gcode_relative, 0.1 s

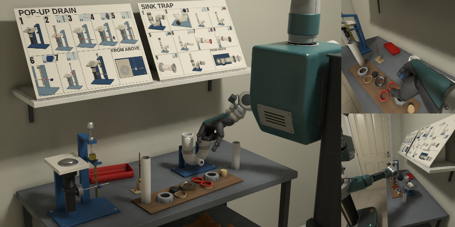R 515 -139 143, -16 48 -86, 95 32 0, 25, tips 15 19 124, 15 74 125, 6 43 74, -10 40 66, -21 39 60. Base. Camera -657 998 757, 74 -61 -29, -64 -77 0

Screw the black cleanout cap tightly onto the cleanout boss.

G91 G1 X-1.8 Y24.8 Z-11.9 A-0.9 B-0.1 C5.3 S25.0
